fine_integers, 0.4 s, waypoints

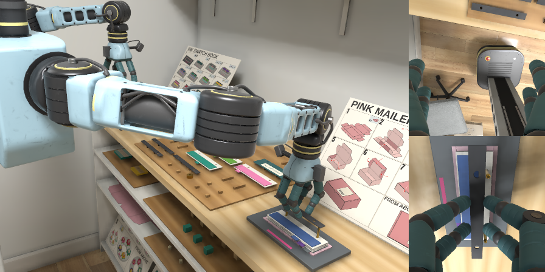R 487 -439 74, -1 0 -100, 99 -16 -1, 13, tips 19 -14 131, 19 15 130, -19 15 130, -19 -15 130. L 416 222 237, 0 0 -100, 0 -100 0, 112, tips 19 66 131, 19 -66 131, -19 -66 131, -19 66 131. Base. Camera -190 -854 538, 63 69 -36, 75 -66 4
48678,-43932,7433,-23942,-20285,80,1262,1860,-1398,13093,1857,1484,13037,-1857,1478,13047,-1857,-1468,13049,41578,22228,23700,-31414,-12,33,11170,1857,6610,13104,1857,-6607,13105,-1857,-6607,13104,-1857,6614,13101,0,0,0

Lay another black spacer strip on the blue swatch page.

48645,-43864,6837,-23796,-20399,94,0,1860,-1197,13015,1857,1088,12892,-1857,1194,12969,-1857,-1188,12971,41570,22303,23684,-31418,-9,18,11170,1857,6610,13104,1857,-6607,13105,-1857,-6607,13105,-1857,6614,13101,-15,4,-2
